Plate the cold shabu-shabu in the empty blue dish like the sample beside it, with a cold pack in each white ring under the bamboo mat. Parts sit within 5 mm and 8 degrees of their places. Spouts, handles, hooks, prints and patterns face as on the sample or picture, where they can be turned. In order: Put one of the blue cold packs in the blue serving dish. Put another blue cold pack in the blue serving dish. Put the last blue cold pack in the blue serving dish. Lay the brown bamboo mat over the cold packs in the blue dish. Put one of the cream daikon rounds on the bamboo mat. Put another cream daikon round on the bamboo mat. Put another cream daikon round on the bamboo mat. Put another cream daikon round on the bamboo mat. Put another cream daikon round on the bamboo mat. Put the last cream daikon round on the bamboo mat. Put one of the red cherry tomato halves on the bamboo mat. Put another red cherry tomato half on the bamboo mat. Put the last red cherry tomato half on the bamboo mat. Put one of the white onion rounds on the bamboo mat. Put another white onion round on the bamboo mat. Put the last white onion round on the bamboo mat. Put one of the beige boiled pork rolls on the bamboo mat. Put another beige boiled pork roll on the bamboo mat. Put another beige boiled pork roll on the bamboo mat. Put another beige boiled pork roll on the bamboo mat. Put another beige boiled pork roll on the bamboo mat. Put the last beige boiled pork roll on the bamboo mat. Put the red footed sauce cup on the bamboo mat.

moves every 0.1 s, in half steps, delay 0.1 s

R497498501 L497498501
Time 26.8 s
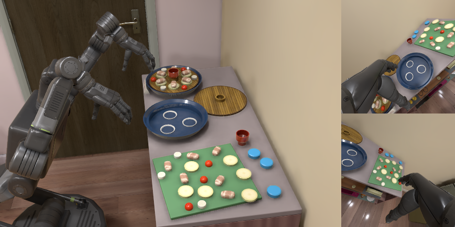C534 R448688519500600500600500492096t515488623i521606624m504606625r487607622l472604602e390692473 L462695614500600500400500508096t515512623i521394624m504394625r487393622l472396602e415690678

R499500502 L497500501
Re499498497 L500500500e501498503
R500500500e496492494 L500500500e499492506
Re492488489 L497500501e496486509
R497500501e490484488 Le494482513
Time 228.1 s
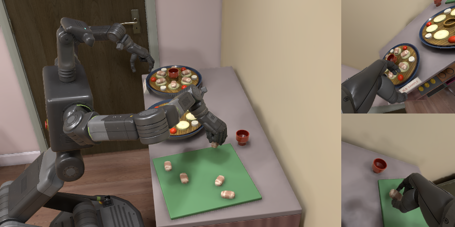C534 R538745554499600500590500456013t515527625i515567625m506544570r490541562l479540556e483680494 L459734682500600500400500495062t515492624i524415626m506414626r490460566l478461560e367702718

R458480598500506500500
R455488603500508500500
R454496605500508500500
R455496603500508500500
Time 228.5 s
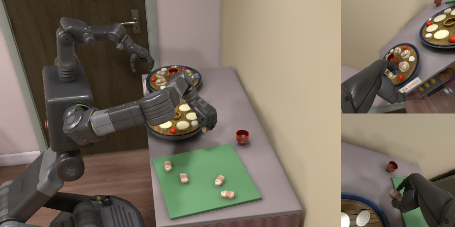C534 R530742574500600500587500451013t515527625i515567625m506544570r490541562l479540556e487674510 L459734682500600500400500495062t515492624i524415626m506414626r490460566l478461560e367702718

R454498605500506500500
R455498603502506501500e504494605
R455500603502506501500
R455500603503508499500
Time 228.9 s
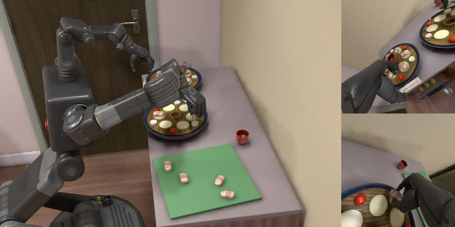C534 R519742600499600500584500446013t515527625i515567625m506544570r490541562l479540556e490673537 L459734682500600500400500495062t515492624i524415626m506414626r490460566l478461560e367702718

R456506597500508500500
R460512589500506500500
R471518568500504500500
R479522543
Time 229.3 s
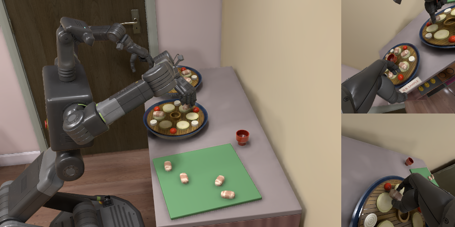C534 R511745619499600499582500442013t515527625i515567625m506544570r490541562l479540556e487676557 L459734682500600500400500495062t515492624i524415626m506414626r490460566l478461560e368702718

R488520519503502499500
R496514504
hold
hold
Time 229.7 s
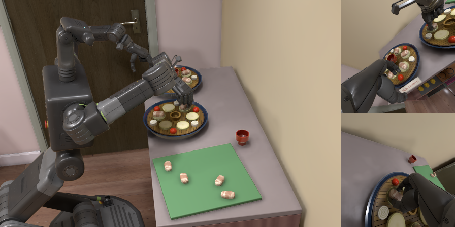C534 R510748622500600500581500441013t515527625i515567625m506544570r490541562l479540556e487678560 L459734682500600500400500495062t515492624i524415626m506414626r490460566l478461560e368702718

hold
hold
hold
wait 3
R500498496
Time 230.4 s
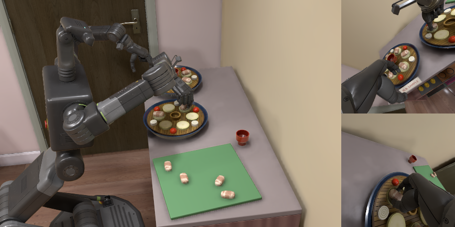C534 R510748622500600500581500442013t515527625i515567625m506544570r490541562l479540556e487678560 L459734682500600500400500495062t515492624i524415626m506414626r490460566l478461560e368702718

hold
hold
hold
Ri500498500l500500501
Rt500498500i500502500m500500502r500499502
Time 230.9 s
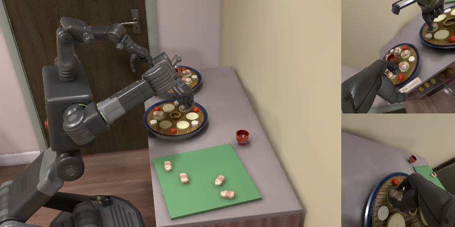C534 R510748621500600500581500442013t515527625i515567625m506544570r490541562l479540556e487678560 L459734682500600500400500495062t515492624i524415626m506414626r490460566l478461560e368702718

Rt500494500i500506500m500499503r500500502l500499503
Rt500493500i500506500m500499503
Ri500505500m500500502r500500502
Rm500501502l500500501
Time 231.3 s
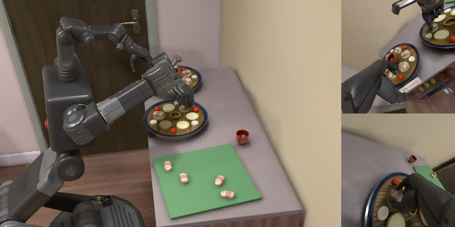C534 R510748621500600500581500442019t515522625i515572625m506543573r490541564l479539559e487678560 L459734682500600500400500495062t515492624i524415626m506414626r490460566l478461560e368702718

hold
hold
R500488496
R501474489
R506460470500498500500
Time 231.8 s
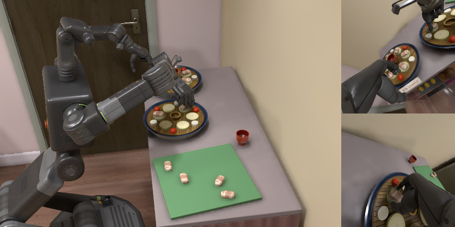C534 R510747621500600500581500442023t515520625i515574625m506544574r490541566l479539560e487677559 L459734682500600500400500495062t515492624i524415626m506414626r490460566l478461560e368702718

R513454437
R521460408500496500500
R525476392500496500500e510476395
R527488388500494500500e504482393
